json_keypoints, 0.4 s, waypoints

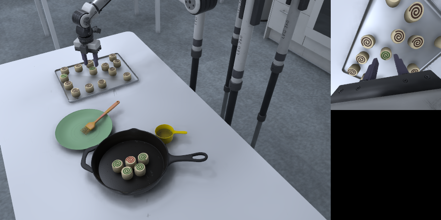R 648 -281 815, 0 0 -100, -71 70 0, 44. Base. Camera 921 905 1590, -37 -63 -68, -87 50 0
{"arm": {"points": [647.3, -281.3, 934.9, 670.2, -303.3, 814.8, 624.9, -258.8, 814.9]}, "base": [0.0, 0.0, 0.000]}

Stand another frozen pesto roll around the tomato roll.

{"arm": {"points": [647.8, -279.9, 901.6, 670.7, -302.1, 781.6, 625.5, -257.5, 781.6]}}
